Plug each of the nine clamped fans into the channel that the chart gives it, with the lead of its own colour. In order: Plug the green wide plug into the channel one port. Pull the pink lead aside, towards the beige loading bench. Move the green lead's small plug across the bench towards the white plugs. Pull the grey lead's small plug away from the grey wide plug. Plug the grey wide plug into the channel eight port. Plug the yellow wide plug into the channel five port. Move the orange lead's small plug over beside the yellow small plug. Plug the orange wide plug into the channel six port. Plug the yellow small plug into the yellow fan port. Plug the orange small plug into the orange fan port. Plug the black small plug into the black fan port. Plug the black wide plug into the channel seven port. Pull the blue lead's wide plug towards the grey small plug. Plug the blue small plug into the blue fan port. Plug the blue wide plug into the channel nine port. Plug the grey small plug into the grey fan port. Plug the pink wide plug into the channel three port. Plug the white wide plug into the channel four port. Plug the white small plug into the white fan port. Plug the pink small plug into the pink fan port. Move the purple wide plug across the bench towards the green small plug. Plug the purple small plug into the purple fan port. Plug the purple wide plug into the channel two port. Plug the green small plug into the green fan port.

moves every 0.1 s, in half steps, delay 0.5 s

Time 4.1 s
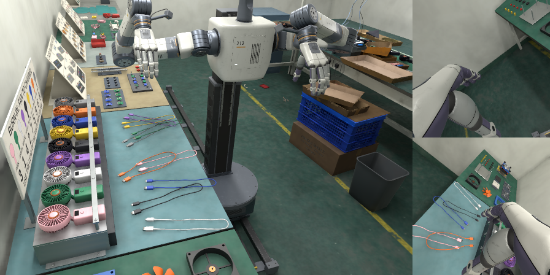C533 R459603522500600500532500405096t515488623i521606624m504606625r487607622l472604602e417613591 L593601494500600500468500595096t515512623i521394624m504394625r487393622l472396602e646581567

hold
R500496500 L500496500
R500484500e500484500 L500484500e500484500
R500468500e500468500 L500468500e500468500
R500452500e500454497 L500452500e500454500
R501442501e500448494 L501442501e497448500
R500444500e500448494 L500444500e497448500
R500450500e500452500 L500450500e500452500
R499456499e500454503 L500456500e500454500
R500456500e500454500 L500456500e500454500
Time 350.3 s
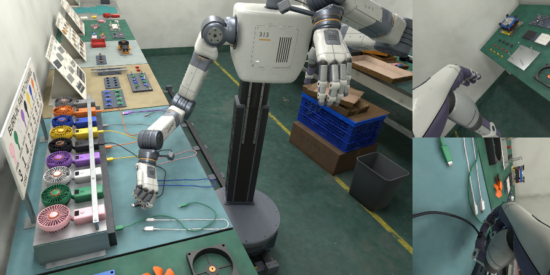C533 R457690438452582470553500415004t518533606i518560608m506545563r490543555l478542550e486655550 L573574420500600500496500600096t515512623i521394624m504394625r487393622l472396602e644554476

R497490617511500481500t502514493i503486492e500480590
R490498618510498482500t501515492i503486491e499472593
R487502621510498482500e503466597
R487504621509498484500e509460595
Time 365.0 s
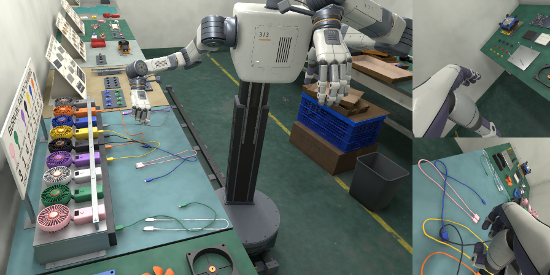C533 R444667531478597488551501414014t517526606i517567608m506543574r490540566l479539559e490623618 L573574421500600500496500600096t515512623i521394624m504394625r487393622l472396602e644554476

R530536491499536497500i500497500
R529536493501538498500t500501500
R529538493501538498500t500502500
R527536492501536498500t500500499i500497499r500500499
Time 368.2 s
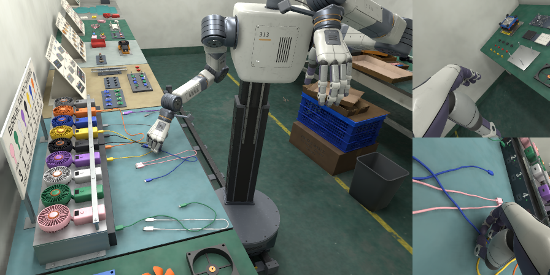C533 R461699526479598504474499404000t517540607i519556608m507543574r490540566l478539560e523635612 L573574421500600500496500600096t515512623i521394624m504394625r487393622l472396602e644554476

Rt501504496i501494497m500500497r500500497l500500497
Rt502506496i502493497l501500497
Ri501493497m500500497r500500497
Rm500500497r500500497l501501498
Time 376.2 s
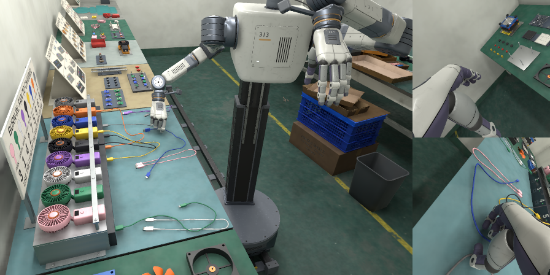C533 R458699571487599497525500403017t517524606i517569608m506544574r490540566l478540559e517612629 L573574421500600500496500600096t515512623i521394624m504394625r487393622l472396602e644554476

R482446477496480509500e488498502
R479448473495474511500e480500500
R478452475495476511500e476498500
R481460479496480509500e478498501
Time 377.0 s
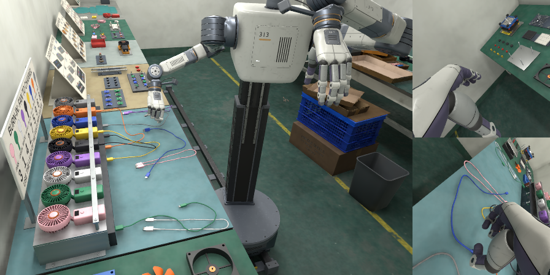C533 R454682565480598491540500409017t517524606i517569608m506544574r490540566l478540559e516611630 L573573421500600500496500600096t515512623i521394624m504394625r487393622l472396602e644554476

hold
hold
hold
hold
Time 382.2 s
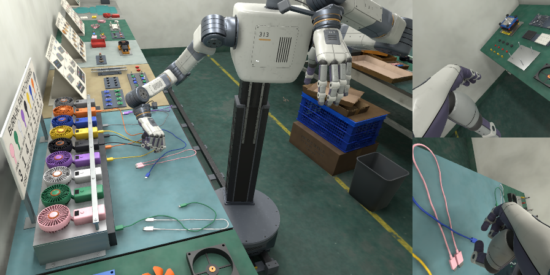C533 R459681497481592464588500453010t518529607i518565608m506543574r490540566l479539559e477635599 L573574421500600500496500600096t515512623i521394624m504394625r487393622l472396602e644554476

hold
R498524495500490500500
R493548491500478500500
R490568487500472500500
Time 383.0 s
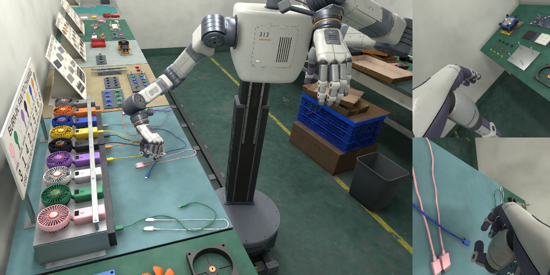C533 R459685490484591462592500462010t517529607i518565608m506543574r490540566l479539559e472638590 L573574421500600500496500600096t515512623i521394624m504394625r487393622l472396602e644554476

hold
hold
Ri500501501
Rt501499500
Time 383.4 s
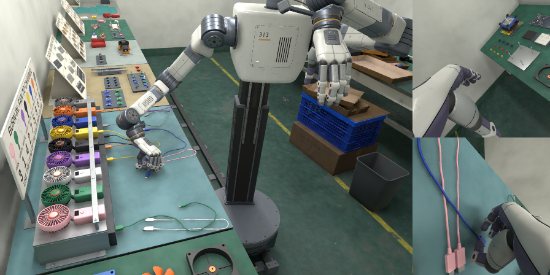C533 R457697487490591460597500476010t517529607i518565608m506543574r490540566l479539559e469639583 L573574420500600500496500600096t515512623i521394624m504394625r487393622l472396602e644554476

Rt500505500i500496501
hold
Rt500504501
Rt500502500i500496501
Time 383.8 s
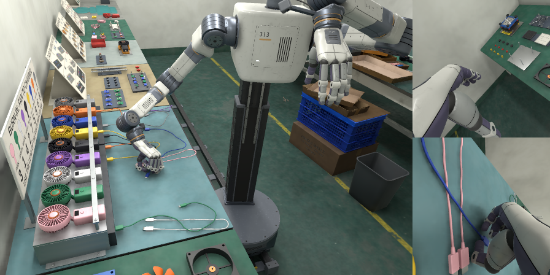C533 R457698487490591459597500476009t517529606i518564607m506543574r490540566l479539559e469640581 L573573421500600500496500600096t515512623i521394624m504394625r487393622l472396602e644554476

Ri500496501
Rt501498500
Rt501496500i501495500
hold
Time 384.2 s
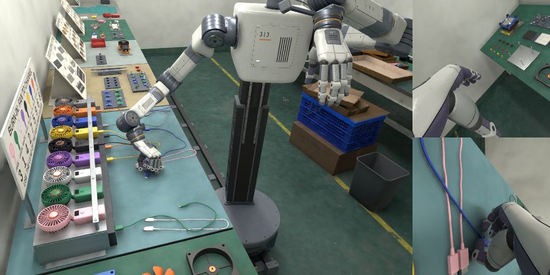C533 R458698487491591459597500476005t517533606i518563607m506543574r490540566l479539559e469640581 L574574421500600500496500600096t515512623i521394624m504394625r487393622l472396602e645554476

R495510502
Rt500502500i500499500
Rt500506498i500496498m500500498r500501498l500501499
Rt500509497i501493497m500500497r500500497l501500497
R497502503t501508497i501492497m500500497l501500497
R497492503m500500497r500500497l501500497
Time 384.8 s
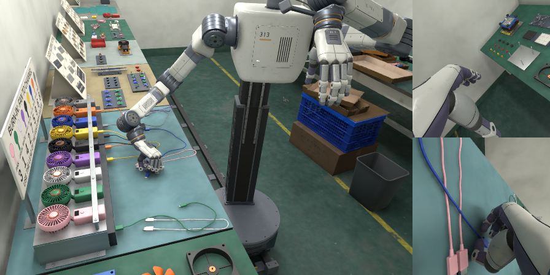C533 R458698487491591459597499476006t518531606i518561607m506543574r490540566l479539559e469640581 L574574421500600500496500600096t515512623i521394624m504394625r487393622l472396602e644554476

R497476503t501503499i501495499m500500497r500500497
R500460500t500502500i500498500m500500497r500500497l500500498
R502462501t500500501i500499501m500500497r500501497l500500498
R501476498i500499501m500500497l500501498
R500492500m500500497r500501498l500501498
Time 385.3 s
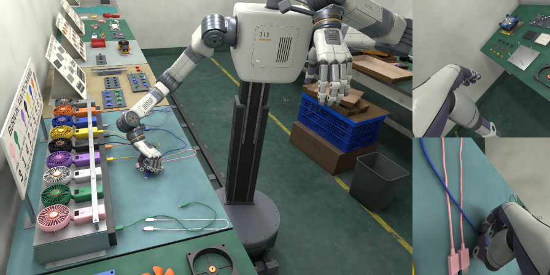C533 R458699487490591459597500476000t518539603i519556605m506543572r490540563l479539557e469640581 L573574421500600500496500600096t515512623i521394624m504394625r487393622l472396602e644554476

Rt500501500i500498500r500501498
Rm500501498l500501499
Rt500502500r500501499
Rm500501499r500502499
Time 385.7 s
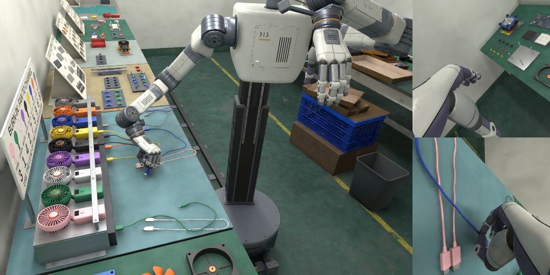C533 R457692487490591460597500476000t518540604i519554605m506543567r490540559l479539554e467638583 L573573421500600500496500600096t515512623i521394624m504394625r487393622l472396602e644554476

hold
Rt500502499i500498499
hold
hold
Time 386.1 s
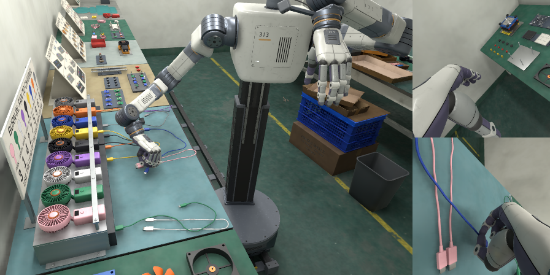C533 R457692487490591460597500476000t518540605i519553606m506544565r490541557l478540552e467638583 L573574421500600500496500600096t515512623i521394624m504394625r487393622l472396602e644554476

hold
hold
R493478510500508500500
R485452520499516502500
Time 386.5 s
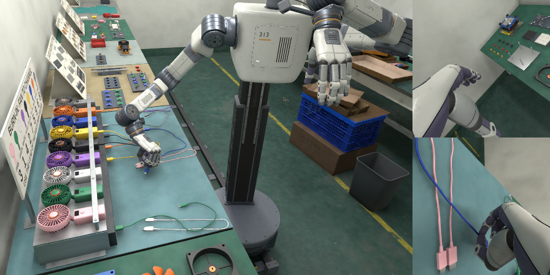C533 R457692487490591460597500476000t518540605i519553607m506545564r490543556l478541552e467638583 L573574421500600500496500600096t515512623i521394624m504394625r487393622l472396602e644554476

R475428537499524502500
R469422550499528502500
R465432561500532500500t500503499i500497499
R462450566497534501500t500504498
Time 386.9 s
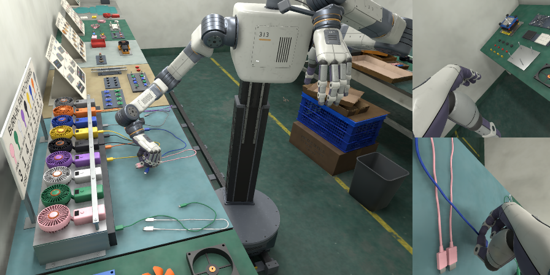C533 R457692487490591460597500476000t518540605i519553607m506545564r490543556l478541552e467638583 L573574421500600500496500600096t515512623i521394624m504394625r487393622l472396602e644554476

R461468575497536501500t500505498i501495498m500500499l500501499e556490562
R460478583499536502500t500506497i501494497
R456482590499536502500i501495497
R455482594499536502500t500507497i501494497
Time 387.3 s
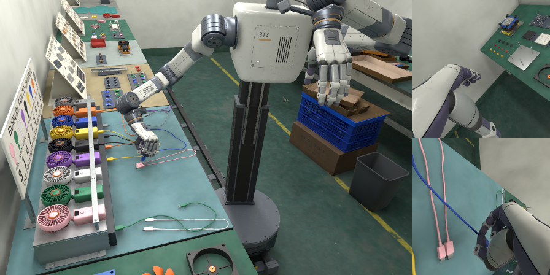C533 R453681493484591461593501463000t518540605i519553607m506545564r490543556l478541552e469635591 L573574421500600500496500600096t515512623i521394624m504394625r487393622l472396602e644554476

R453484588499538502500t500504498i500497498r499500499
R453488578499538502500
R439494569499536502500i501496498
R426498566499534502500
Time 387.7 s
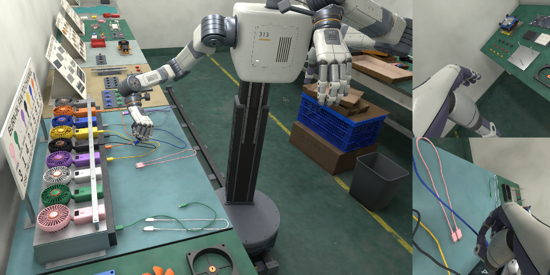C533 R445673507475590465582500443000t518540606i519552607m506545563r490543556l478542551e478632604 L573574421500600500496500600096t515512623i521394624m504394625r487393622l472396602e645554476

R412502556499534502500m500500501r500500501l501500501
R410508546500532500500t500504498
R409514534500526500500
R414518528499516502500t500505498
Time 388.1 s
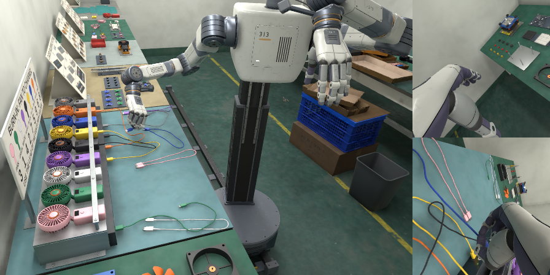C533 R436669524466590471565501424000t518541606i519553607m507545563r490543556l478542551e489629613 L573574421500600500496500600096t515512623i521394624m504394625r487393622l472396602e645554476

R430520520499508502500t501506497i501494497m500500499r500500499
R448518514t500505497i500495497l500500499
R471512507
Rt500504498i501496498
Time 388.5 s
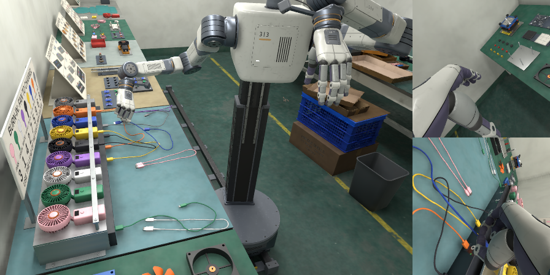C533 R420670536460589479547500412000t518540606i519553608m506545563r490543557l478542551e490628614 L573574421500600500496500600096t515512623i521394624m504394625r487393622l472396602e645554476

Rm500500501
Rl500500501
Rr500500501
hold
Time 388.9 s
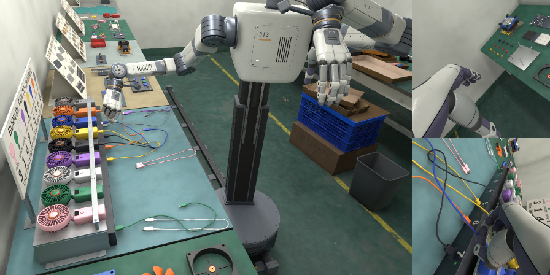C533 R406673540459589482540500408000t518541606i519552608m507545563r490543556l478542551e483629610 L573574421500600500496500600096t515512623i521394624m504394625r487393622l472396602e645554476

hold
hold
hold
R500500500512500503500
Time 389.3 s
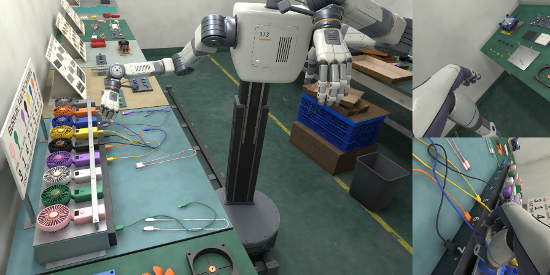C533 R405674541458589482540500408000t518541606i519553608m507544563r490543556l478542551e482629610 L573574421500600500496500600096t515512623i521394624m504394625r487393622l472396602e645554476

R500500500524500506500
R498500499533500510500e483490499
R498500499533502510500e487504490
R498500499533502510500
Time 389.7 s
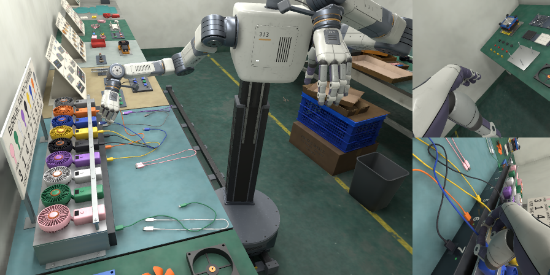C533 R405674541458589482540500408000t518541606i519553608m507545564r490543557l478542552e482629610 L573574421500600500496500600096t515512623i521394624m504394625r487393622l472396602e645554476

R498500499533500510500
R500500500533500510500e474484495
R499502502533500510500e478498486
R500502500532500507500e482510477
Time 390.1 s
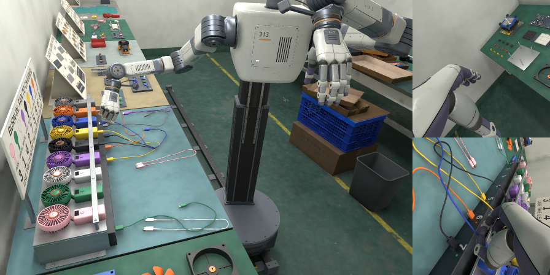C533 R405674541455589493540513409000t518541607i519553608m507545564r490543557l478542552e480626611 L573574421500600500496500600096t515512623i521394624m504394625r487393622l472396602e644554476

R498500499532500507500
hold
R500500500509500504500
hold
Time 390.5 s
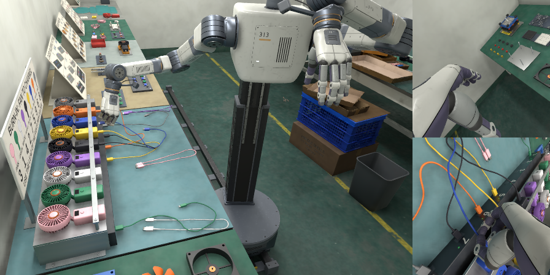C533 R404674542449585512538535414000t518541607i519553608m507545564r490543557l478542552e476625609 L573574421500600500496500600096t515512623i521394624m504394625r487393622l472396602e644554476

hold
R500500500
hold
R497498503
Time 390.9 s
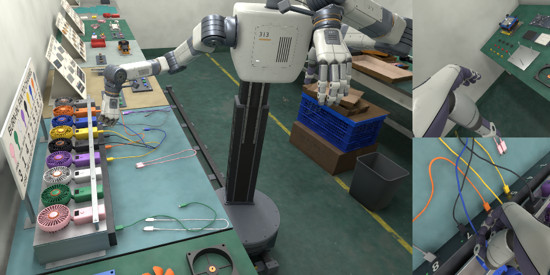C533 R404674542445579528535552422000t518541607i519552608m507545564r490543557l478542552e473625606 L573574420500600500496500600096t515512623i521394624m504394625r487393622l472396602e644554476

R494496508
R492496514
R489496515
R491496511
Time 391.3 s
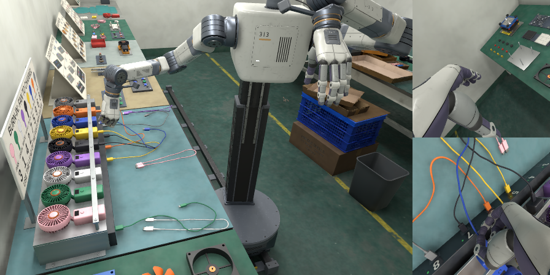C533 R404674543445578529535553423000t518541607i519552608m507545564r490543557l478542552e473626606 L573574421500600500496500600096t515512623i521394624m504394625r487393622l472396602e644554476

R491500505
hold
R495504498
hold
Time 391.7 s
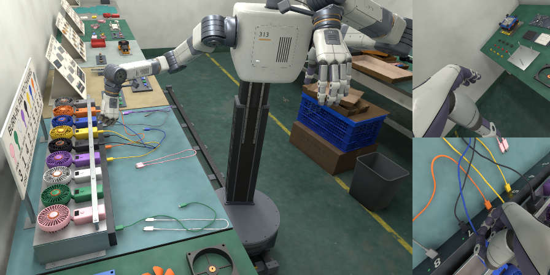C533 R403673544445578528535553423000t518541607i519552608m507545564r490543557l478542552e473625607 L573574421500600500496500600096t515512623i521394624m504394625r487393622l472396602e644554476

R495504498
R495502498t500505497i501495497r500500499
R491502496t500506496i501494496m500500499
R491500496t500507496i501493496l501500499
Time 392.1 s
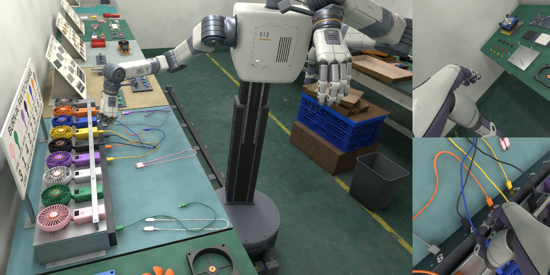C533 R401673546445578529535553423000t518541607i519552608m507545564r490543557l478542552e472624607 L573574421500600500496500600096t515512623i521394624m504394625r487393622l472396602e645554476

R489500495t500508495i501492495
R489498495494500499500t501509495
R488498497481500494500i502491495
R489498500469500491500m500501500r500501500
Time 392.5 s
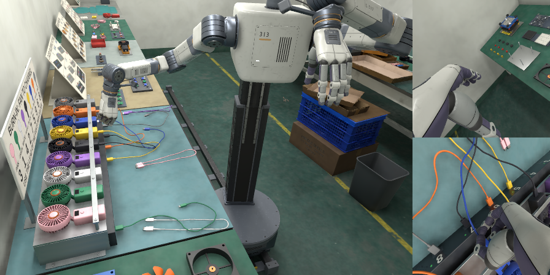C533 R401674545445578529535553423000t518541606i519552608m507545564r490543557l478542552e472625606 L573574421500600500496500600096t515512623i521394624m504394625r487393622l472396602e644554476

R489498500464500488500
R489500500464500488500
R489500500462500488500
R489500500462500488500
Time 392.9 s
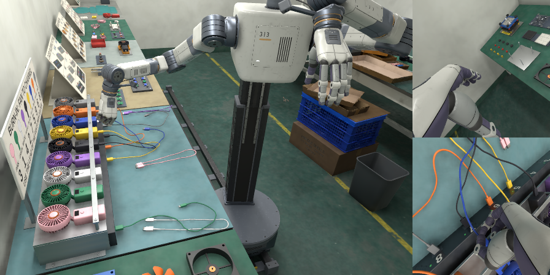C533 R401674545445579528535552422000t518541606i519552608m507544563r490543556l478542551e472625606 L573574421500600500496500600096t515512623i521394624m504394625r487393622l472396602e644554476

R489498500463500490500
R489500500464500488500
R489500500464502488500
R488500502462502488500
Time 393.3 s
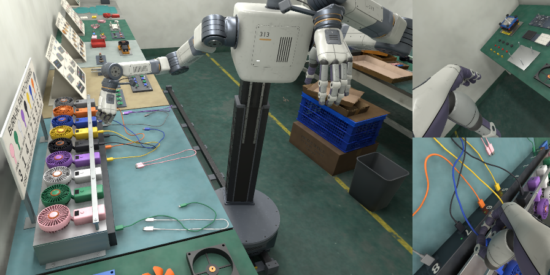C533 R401674545452587508539529413000t518541606i519552608m507545563r490543556l478542551e477628607 L573573421500600500496500600096t515512623i521394624m504394625r487393622l472396602e644554476

R488500502462500488500
R487502499464500488500
R488500497464500488500
R490500498464500488500
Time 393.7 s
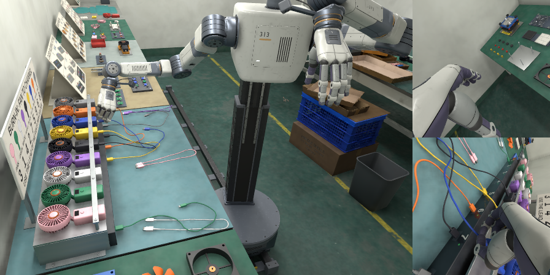C533 R401674545458590489540507409000t518541606i519552608m507545563r490543556l478542551e480631606 L573573421500600500496500600096t515512623i521394624m504394625r487393622l472396602e644554476

R489500500464500488500
R488500497473502492500
R489500495492502499500
R490500493511500505500
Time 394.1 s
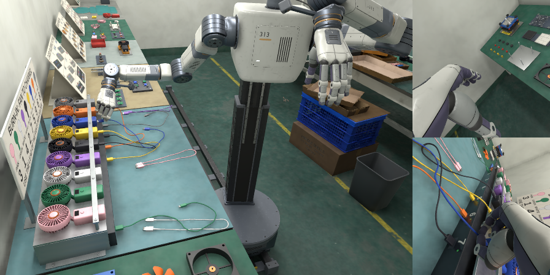C533 R400674545466588467539482410000t518541606i519552608m507545563r490543556l478542551e481635602 L573573421500600500496500600096t515512623i521394624m504394625r487393622l472396602e645554476

R490498493519500506500
R490500493517500507500
hold
R489500495
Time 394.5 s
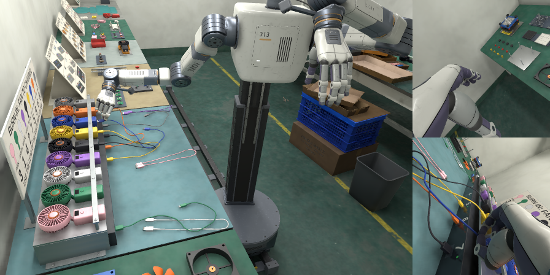C533 R400674544472581449537460416000t518541606i519552608m507545563r490543556l478542551e480638598 L573573421500600500496500600096t515512623i521394624m504394625r487393622l472396602e645554476

hold
hold
R491500496500500500500
hold
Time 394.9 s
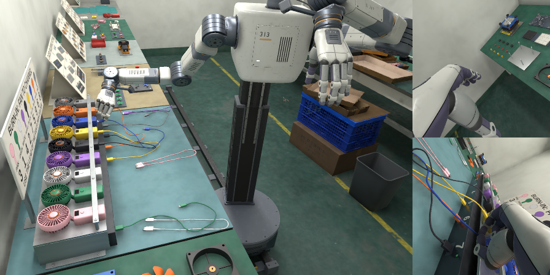C533 R400674544470584456538468413000t518541606i519552608m507545563r490543556l478542551e481637599 L574573421500600500496500600096t515512623i521394624m504394625r487393622l472396602e644554476

hold
hold
hold
hold
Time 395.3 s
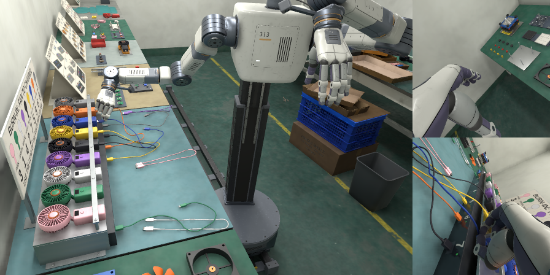C533 R400674544469585457538469413000t518541606i519552608m507545563r490543556l478542551e481637600 L573573421500600500496500600096t515512623i521394624m504394625r487393622l472396602e644554476

Ri502493495
Rt500507496i501494496
Rt499505497i499496497
hold
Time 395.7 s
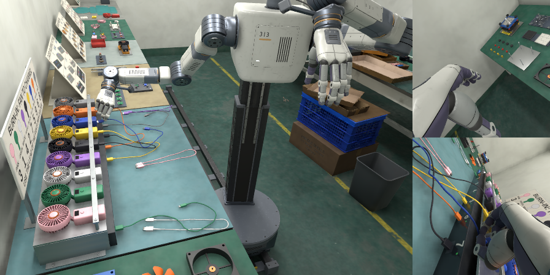C533 R400674545469585457538469413000t518541606i519552608m507545563r490543556l478542551e481637600 L573573421500600500496500600096t515512623i521394624m504394625r487393622l472396602e644554476

R500500500
Rm500499501l500500501
hold
Rr500499500
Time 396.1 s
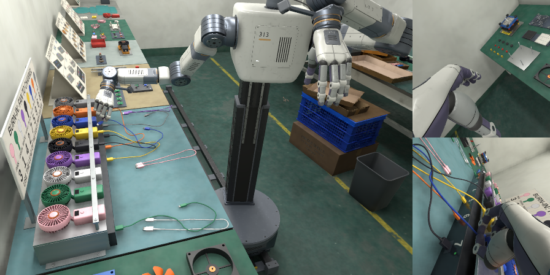C533 R399674544469585457538469413000t520541607i522552608m507545563r490543556l478542551e480637599 L573574420500600500496500600096t515512623i521394624m504394625r487393622l472396602e645554476

R505502502
R515504505
R522512505
R521522502
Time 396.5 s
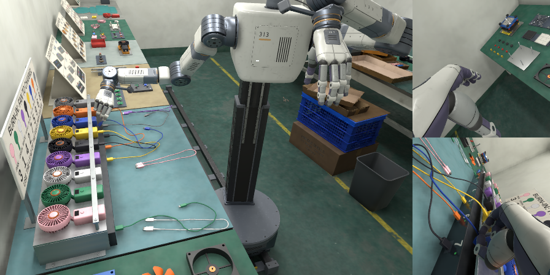C533 R399674544469585457538469413000t518541606i519553608m507545563r490543556l478542551e480637599 L573574421500600500496500600096t515512623i521394624m504394625r487393622l472396602e644554476

R513530499
R507534499
R503534499
R501532498
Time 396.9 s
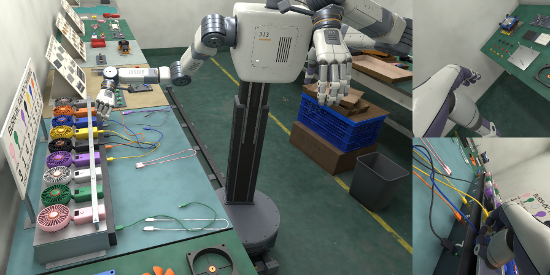C533 R400674544469585457538469413000t518541606i519553608m507544563r490542556l478542552e481637600 L573574421500600500496500600096t515512623i521394624m504394625r487393622l472396602e645554476

R500524500
hold
R502496501
R508482501
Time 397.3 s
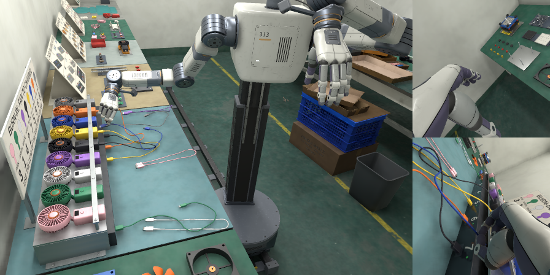C533 R403679544469585457538469413000t518541606i519553608m507544563r490542556l478542552e484639599 L573574421500600500496500600096t515512623i521394624m504394625r487393622l472396602e644554476

R509470504
R505464502
R500462500
R496466498
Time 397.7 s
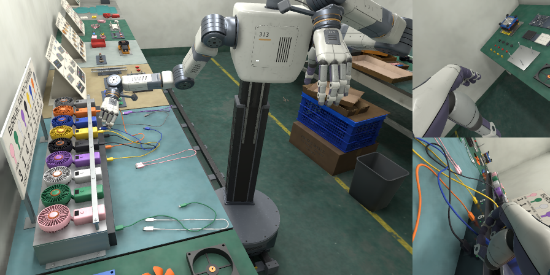C533 R403684544469585457538469413000t518541606i519553608m507544563r490542556l478542552e484640598 L573574421500600500496500600096t515512623i521394624m504394625r487393622l472396602e644554476

R496476498
hold
R498496499
hold
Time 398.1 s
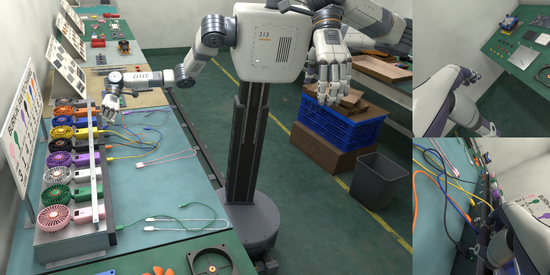C533 R405679545469585457538470413000t518541606i519553608m507544563r490542556l478542552e486639600 L573574421500600500496500600096t515512623i521394624m504394625r487393622l472396602e644554476

hold
hold
hold
hold
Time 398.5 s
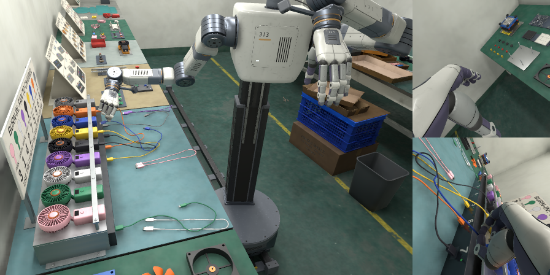C533 R404674545469585457538470413000t518541606i519553608m507544563r490542556l478542552e485638601 L573574421500600500496500600096t515512623i521394624m504394625r487393622l472396602e644554476

hold
hold
hold
Re501506494
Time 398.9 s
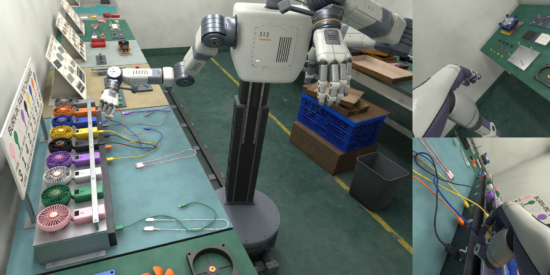C533 R404674544469585457538469413000t518541606i519553608m507544563r490542556l478542552e485638601 L573574421500600500496500600096t515512623i521394624m504394625r487393622l472396602e644554476

Re503522473
Re505538450
Re505544434
Re501540428
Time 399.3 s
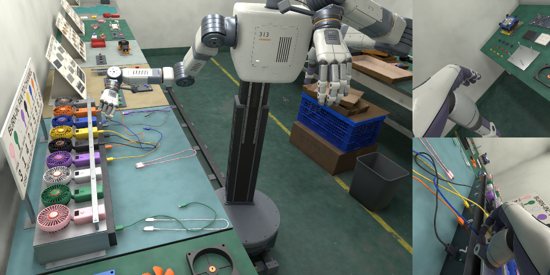C533 R404674544469585457538469413000t518541606i519553608m507544563r490542556l478542552e485638601 L573574421500600500496500600096t515512623i521394624m504394625r487393622l472396602e644554476

Rt500506497i501494497e498536425
Ri501494496r500501500e492530422
R507496503i501494497m500501499l500500499e499524443
R526484509t501507496i502493496e520510494
